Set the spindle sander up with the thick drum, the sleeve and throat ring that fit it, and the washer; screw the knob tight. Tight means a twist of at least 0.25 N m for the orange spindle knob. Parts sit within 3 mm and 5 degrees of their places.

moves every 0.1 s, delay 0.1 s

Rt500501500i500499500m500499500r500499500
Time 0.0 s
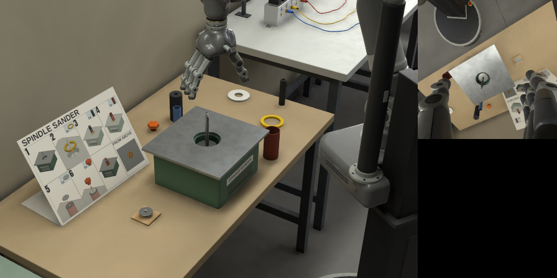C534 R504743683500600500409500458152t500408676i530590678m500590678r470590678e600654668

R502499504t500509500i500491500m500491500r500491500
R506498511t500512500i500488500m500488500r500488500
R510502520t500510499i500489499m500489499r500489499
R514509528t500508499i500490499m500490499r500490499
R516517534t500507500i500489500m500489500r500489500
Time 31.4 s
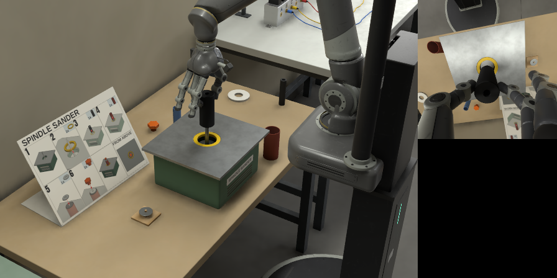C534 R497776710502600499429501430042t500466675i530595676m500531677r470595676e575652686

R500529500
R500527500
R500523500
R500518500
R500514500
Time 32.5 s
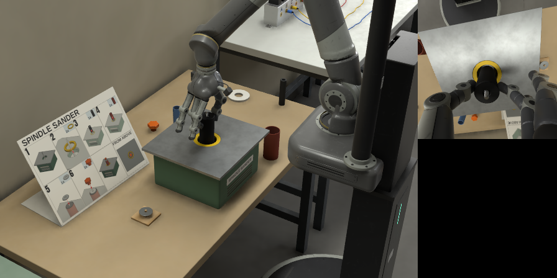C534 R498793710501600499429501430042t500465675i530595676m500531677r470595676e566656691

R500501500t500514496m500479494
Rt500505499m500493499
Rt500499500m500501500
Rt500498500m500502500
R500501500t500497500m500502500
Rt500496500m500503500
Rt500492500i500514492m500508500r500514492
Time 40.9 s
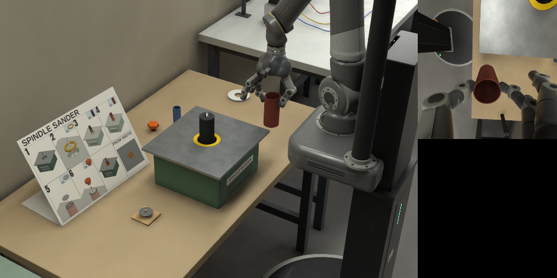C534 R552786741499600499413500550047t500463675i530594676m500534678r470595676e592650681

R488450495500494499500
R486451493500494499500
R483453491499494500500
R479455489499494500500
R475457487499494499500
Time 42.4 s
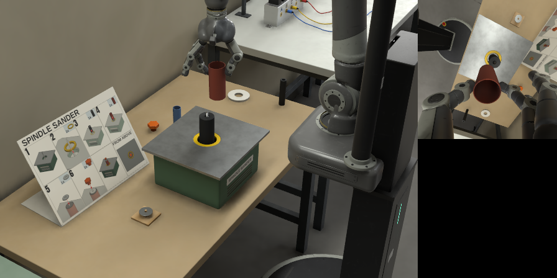C534 R503751714501600499402502518047t500463675i530594676m500534678r470595676e590649677

R486522493499494501500
R494517497499494501500
R498510499500495502500
R500504500
hold
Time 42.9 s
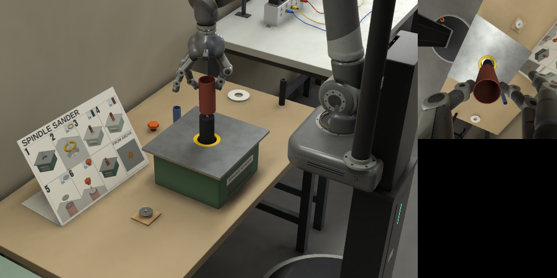C534 R497760711500600499400501508047t500463675i530594676m500534678r470595676e582651681

hold
hold
R500504500
R499509499
R499510499
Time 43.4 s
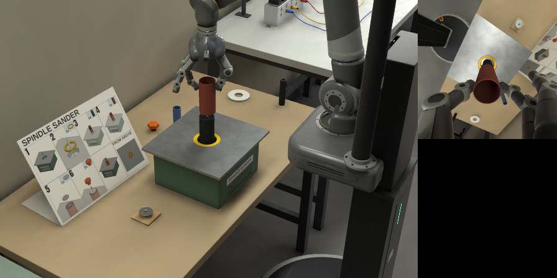C534 R497762711500600499400500508047t500463675i530594676m500534678r470595676e582651682

R499508500
R500507500
R500506500
R500505500
R500506500
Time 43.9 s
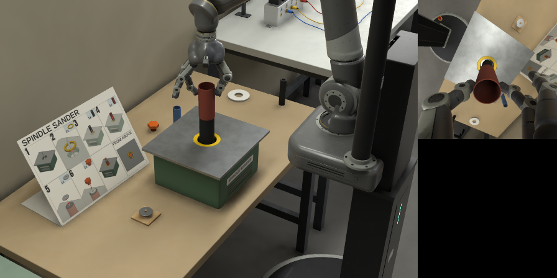C534 R497766711500600499400500508047t500463675i530594676m500534678r470595676e580651682

R500509500
R500512500
R501518500
R501523500
R500528500
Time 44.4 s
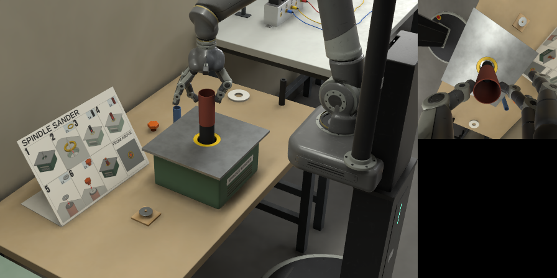C534 R497774711500600499400500508047t500463675i530594676m500534678r470595676e576652685

R501532500
R501532500
R500528499
R500522499
R501516500
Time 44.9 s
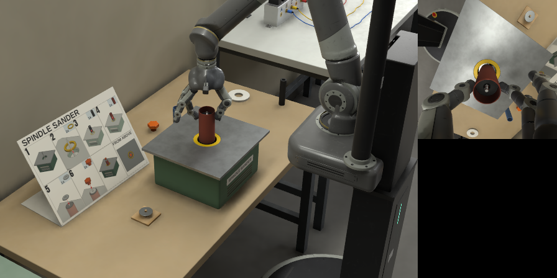C534 R497790711500600499400500508047t500463675i530594676m500533678r470595676e568655690

R500511500
R500506500
hold
hold
hold
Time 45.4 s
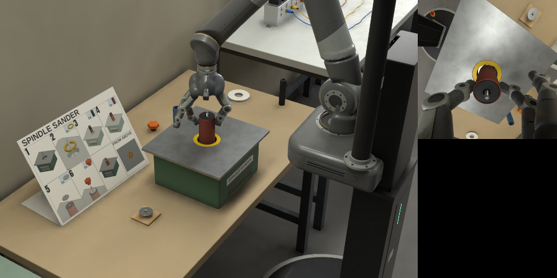C534 R497793711500600499400500508047t500463675i530594676m500533678r470595676e566656691

R500501500t500508499m500487497
R500502500t500503500m500495499
Rt500499500m500500499
Rt500499500m500501500
Rt500497500m500502500
Rt500496500m500503500
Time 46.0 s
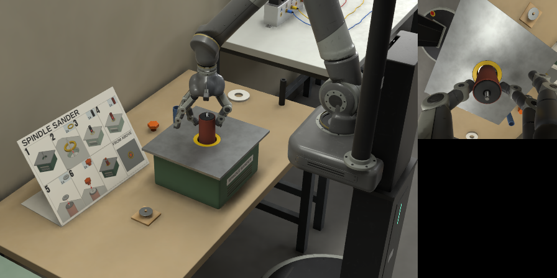C534 R497794711500600499400500508054t500460676i530594676m500537678r470595676e566656691

Rt500492500i500513493m500508500r500514492
Rt500494500i500517491m500507500r500517491
R500497500t500497500i500521488r500517490
R500489500i500514491m500501500r500516489
R500480500t500506500i500514490m500494500r500514489
R500470500t500512500m500488500
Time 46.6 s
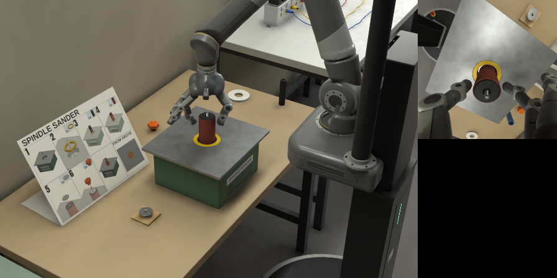C534 R497792711500600499400500508066t500454676i530616664m500543678r470615665e567656690

R497467496t500512500m500488500
R486475485t500512500m500488500
R475487474t500502500m500498500
R469501467t500509498i500499501m500488497r500498502
R468512466t500505500i500501499m500496500r500500499
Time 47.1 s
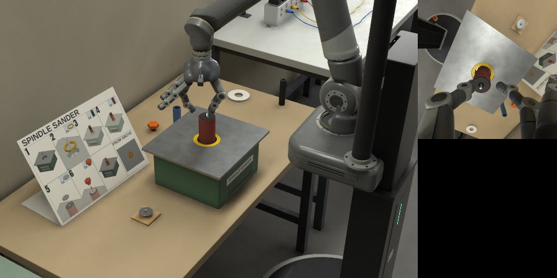C534 R491778704500600499400500508038t500468676i530624658m500529678r470625657e571654686

R468517466
R468520467t500504499i500501499m500495499r500501499
R470522467t500500501m500500501
R471524469t500501500i500502498r500505496
R471526470
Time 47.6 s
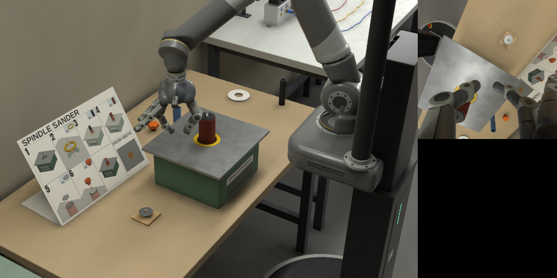C534 R472789684501600499400501508027t500473676i530623659m500523678r470621660e550663686

R472528471m500501500
R473530472i500503497r500501499
R475532473
R476535475e468527495
R478538478
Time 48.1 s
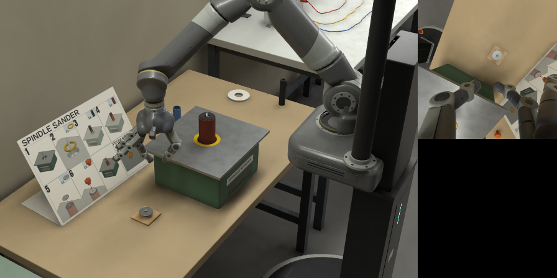C534 R457806668501600499400501508028t500473676i530622659m500524678r470625657e530677682

R482541481
R485540485
R490535490
R495529496
R498520499
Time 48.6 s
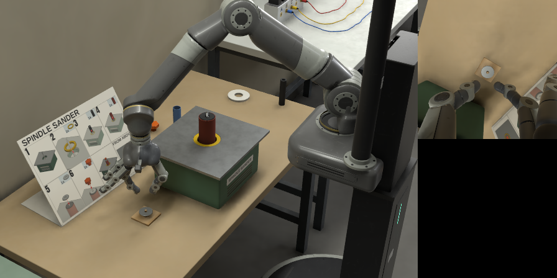C534 R449827659501600499400501508028t500473676i530622659m500524678r470625657e517691678

R499512500
hold
R501501501500499500500
hold
R500500500
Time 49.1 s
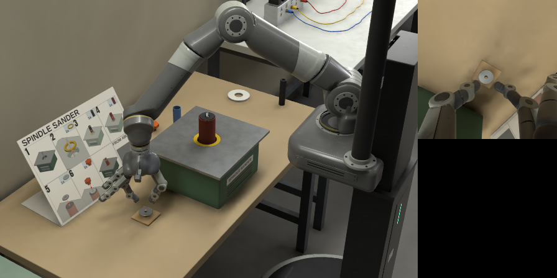C534 R448832659501600499400501507028t500473676i530622659m500524678r470625657e516693678

R500502500
R500506501
R500511501
R500516501
R501518501
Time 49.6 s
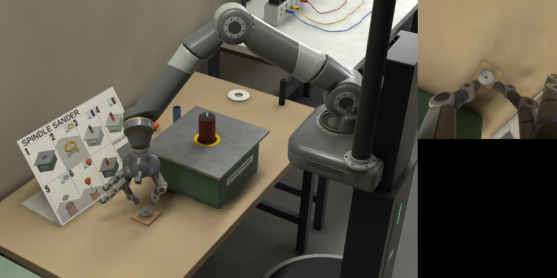C534 R448835659501600499400501507028t500473676i530622659m500524678r470625657e515695678

R501516501
R500511500
R500506500
R500503500
hold
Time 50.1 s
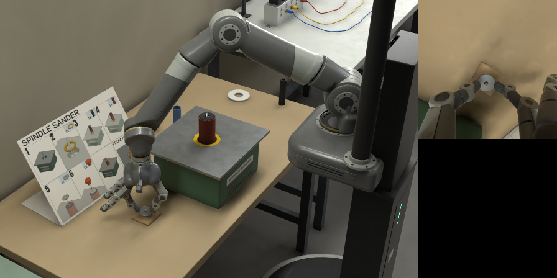C534 R449842659501600499400501507028t500473676i530622659m500524678r470625657e512700678

R500501500
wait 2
Rt500504500i500502498
hold
Rt500504500
Rt500505500
hold
Rt500504500
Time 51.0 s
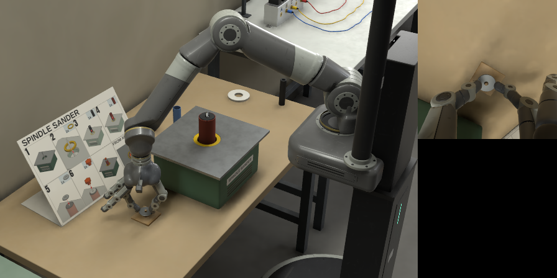C534 R449842659501600499400501507024t500477676i530621660m500525678r470625657e512700678

Rt500504500
Rt500501500m500498500
Rt500503499i500502498m500493498r500497502
Rt500506498i500498502m500489497r500493506
Rt500507497i500494505m500488496r500493506
Ri500492506r500492506
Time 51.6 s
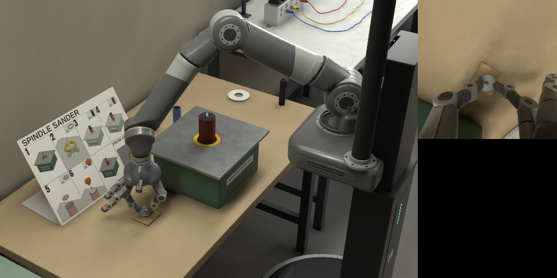C534 R449842659501600499400501507020t500479676i530620661m500522678r470622659e512700678

Ri500492506r500492506
Ri500494504r500492506
Ri500494504r500492505
R500500500500499500500i500495503r500492505
R500494500500495500500i500494503r500492505
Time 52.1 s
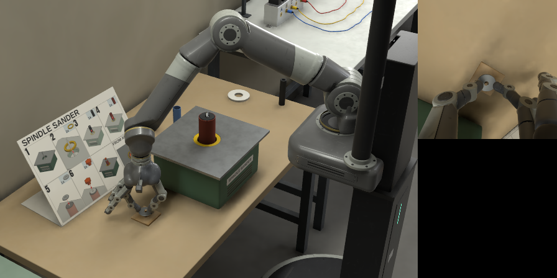C534 R449842659501600499400501507020t500479675i530609669m500522677r470609669e512700678

R500485500500491500500i500495503r500492505
R501475502500489500500i500495503r500494503
R504467504500489500500i500495503r500497501
R508459508500490500500i500497501r500498500
R513454513500490500500r500497501
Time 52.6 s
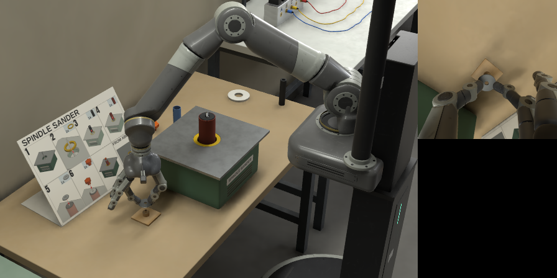C534 R450829660500600499401500489020t500479675i530600674m500522677r470599675e519689682

R516455517500489500500i500498500r500496502
R518457520500489499500i500496501
R520459522500490499500
R523460524500490499500
R525462526500490498500
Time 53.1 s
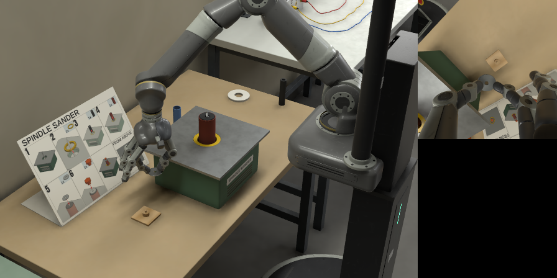C534 R459805671499600499405499469020t500479675i530595675m500522677r470595677e537672689

R525464527500490498500
R525466527500490499500
R527467528500490499500
R528469530500489499500
R529471531500489499500
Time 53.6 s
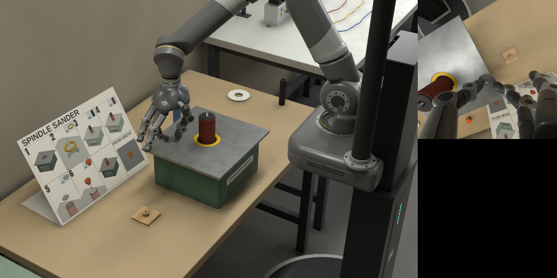C534 R474785686500600499414500450020t500479675i530595676m500522677r470594677e558659692

R530473532500490499500
R531476533500490499500
R532482535500490498500
R531490533500490498500
R525504526500490499500
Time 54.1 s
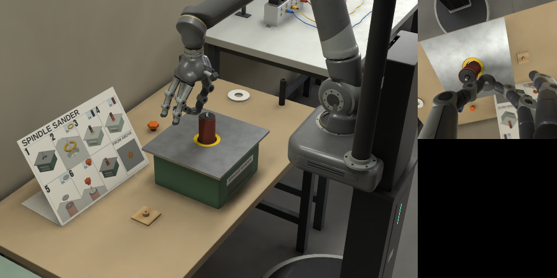C534 R491773704500600499426500433020t500479675i530595676m500522677r470594677e575653688

R516513518501490499500
R507515509501490499500
R502512502500491499500
R500506500500495500500
R500501500
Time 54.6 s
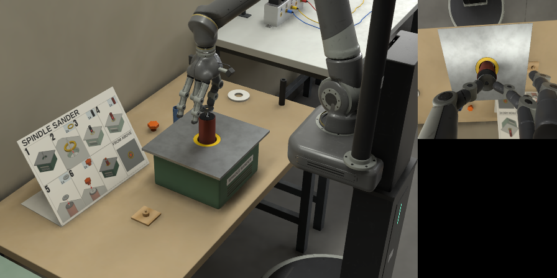C534 R497778711501600499439500421020t500479675i530595676m500522677r470594677e575653690

hold
hold
R500502500
R501504500
R501505499
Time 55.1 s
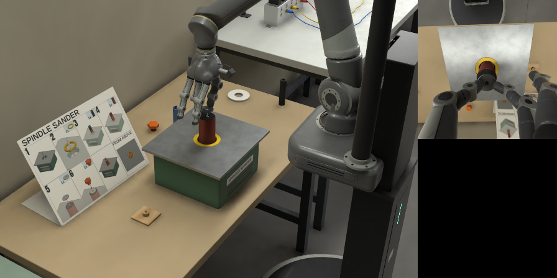C534 R497779711501600500439500420020t500479675i530595676m500522677r470594677e575653690

R500505499
R500506500
R500506500
R501506499
R501505499
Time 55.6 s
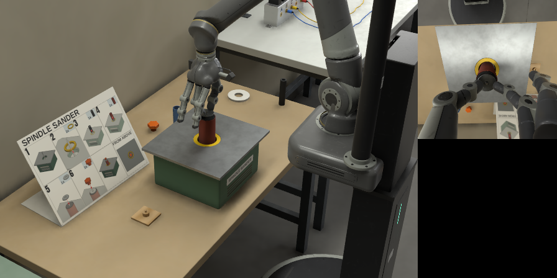C534 R497782710501600500439500421020t500479675i530595676m500522677r470594677e573654692

R501504500
R500503500
R500502499
hold
hold
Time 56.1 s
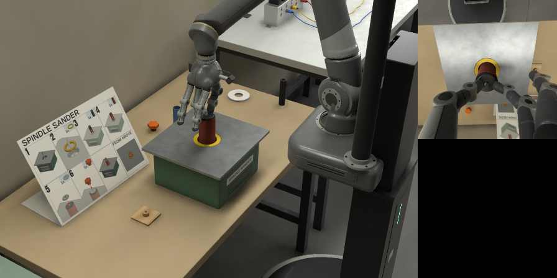C534 R497784710501600500439500420020t500479675i530595676m500522677r470594677e572654692

R501501500i500500501r500501499
R501502500t500503499i500507497m500493498r500508496
Rt500498500i500517491m500499500r500517491
Rt500494501i500522486m500503501r500522487
Rt500493501i500519486m500504501r500518488
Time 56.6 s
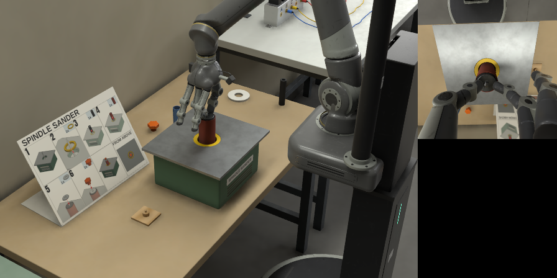C534 R497784710501600500439500420020t500479675i530603672m500522677r470603673e572654692

Rt500493501i500514489r500513490
R500501500t500493500r500508493
hold
R500496500500498500500t500489500m500507500
R500487500500494500500t500484500m500511500
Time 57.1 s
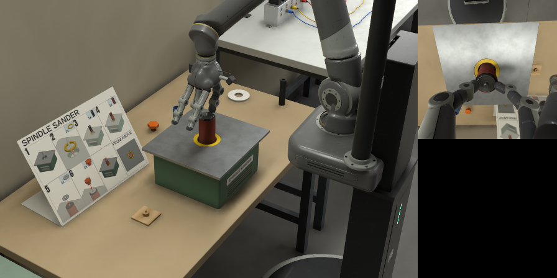C534 R497784710501600500440500420032t500470676i530625657m500526678r470624658e573654692

R496482506500491500500t500490500
R487484519500491500500t500497500
R479493531500491500500
R474503539500491500500t500502500
R472510542500491500500
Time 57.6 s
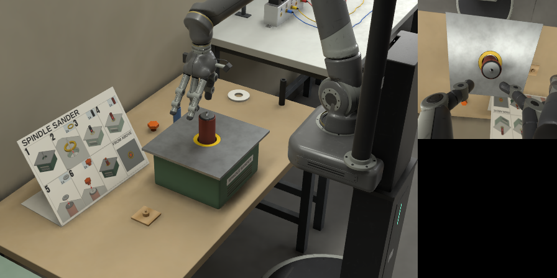C534 R491778720501600500454500411053t500460676i530625657m500536678r470624657e569657699

R471514543500491500500
R472517542501491500500
R472518541501491501500e477527533
R472520540501491501500
R473522541501491501500
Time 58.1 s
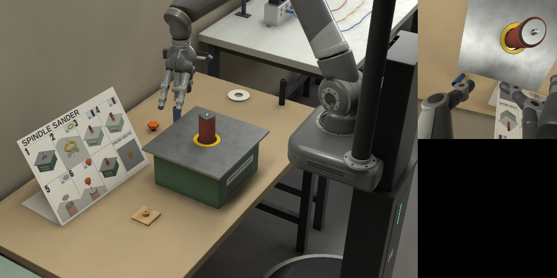C534 R476786741502600499469500405052t500461676i530625657m500537678r470624657e557668714

R473523539501490501500
R474525538501490501500
R474527537501491501500
R475529536501491501500
R476532535501491501500
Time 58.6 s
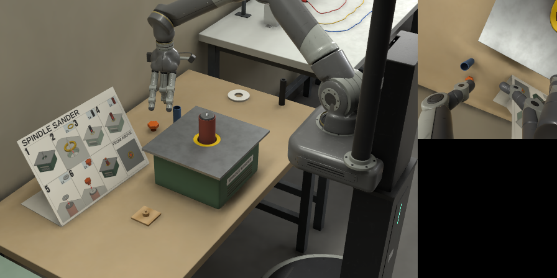C534 R461799763502600500487500401052t500461676i530625657m500537678r470624657e543688729

R477534534501491501500
R478537530501492501500
R481541526
R485540521
R489536514
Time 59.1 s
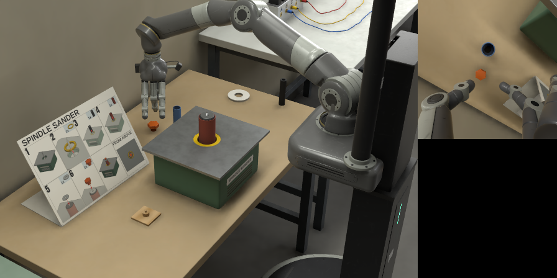C534 R450819781502600500501500400052t500461676i530625657m500537678r470624657e530717737

R493528508
R496519503
R498511501
hold
hold
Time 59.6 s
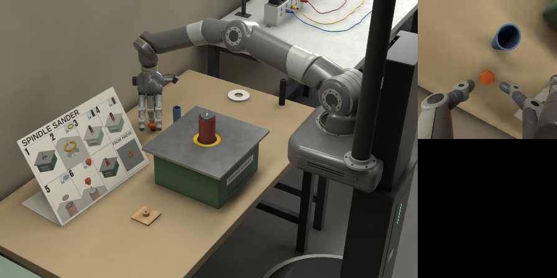C534 R446834785502600501501500400052t500461676i530625657m500537678r470624657e526732737

R500500500
R500500500
R500503500
R501510500500501500500
R501518500
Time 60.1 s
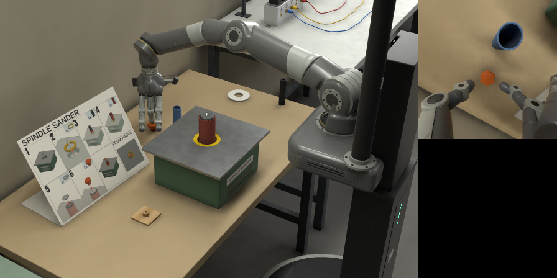C534 R446835786501600501501501400052t500461676i530625657m500537678r470624657e526732737

R501521500500501500500
R500519500
R500515500
R500509500
hold
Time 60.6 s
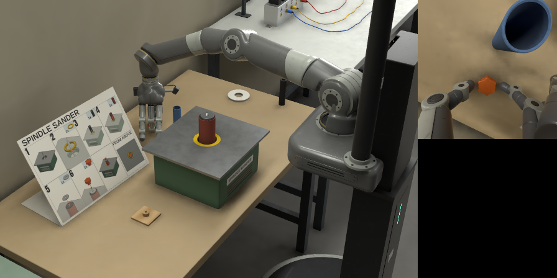C534 R447845785502600501499501400052t500461676i530625657m500537678r470624657e525739737

hold
R500500500t500503500m500496500
Rt500505500m500494500
hold
Rt500505500m500494500
Rt500505500m500494500
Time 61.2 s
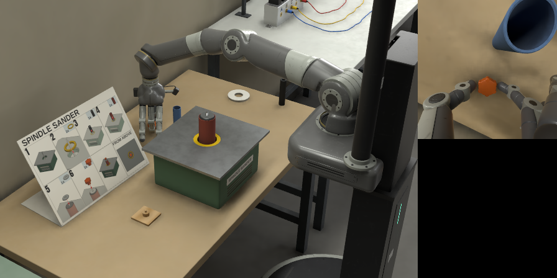C534 R447845785501600501499501400043t500465676i530625657m500531678r470624657e525739737

Rt500505500m500494500
Rt500505500m500494500
Rt500502500m500496499
Rt500508498i500495504m500486495r500496504
Rt500514495i500493506m500477491r500493506
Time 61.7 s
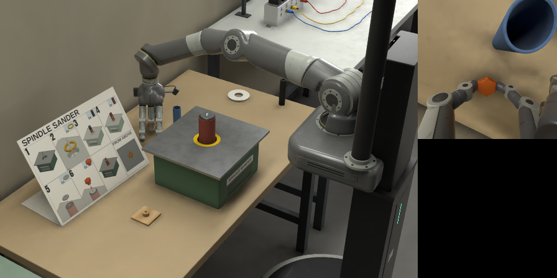C534 R447845785501600501499501400033t500469676i530624657m500525678r470624658e525739737

Rt500517494i500493506m500474489r500493506
Ri500492506m500475490r500492506
Rt500517495i500492506m500474490r500492506
Ri500492505r500492506
Ri500492505r500492505
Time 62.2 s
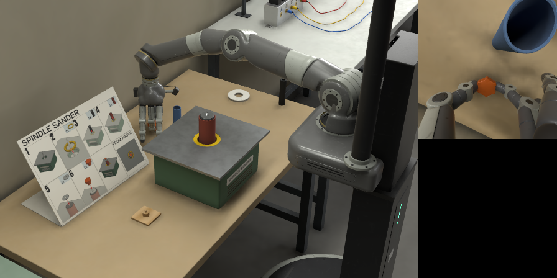C534 R447845785501600501499501400031t500470675i530613666m500525678r470613667e525739737

Ri500492505r500493505
R500494500i500492505r500494503
R500487500i500492505r500496502
R501478500i500492504r500499500
R502470498r500496502
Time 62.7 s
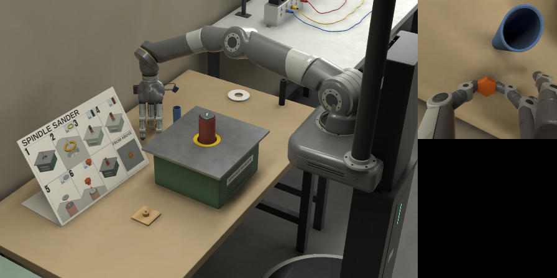C534 R447839785501600501499501400031t500470675i530599674m500525678r470603673e525735738

R504460494
R507454489i500497501r500495502
R511452484499497500500
R513454481499494500500r500497501
R515457478500490499500r500497501
